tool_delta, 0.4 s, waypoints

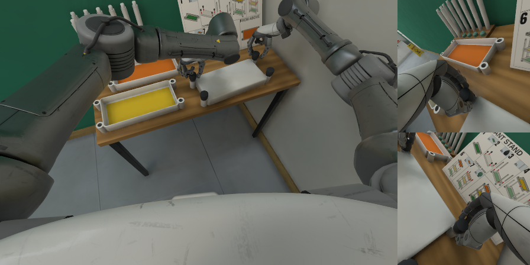R 271 521 703, 1 100 -1, -78 1 62, 34, tips 14 25 134, 26 75 136, 7 75 135, -11 43 72. L -28 518 565, 1 100 1, 99 -1 -14, 33, tips 15 -26 134, 26 -74 136, 7 -75 135, -11 -43 71. Base. Head -6 61. Camera 590, 0 88 48, 100 0 0

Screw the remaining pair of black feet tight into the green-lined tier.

R502500499499500485481t500511498i499493498m500494498r500500498 L499500500501500485482t500493499i499506499m500504499r500500499 B500500500
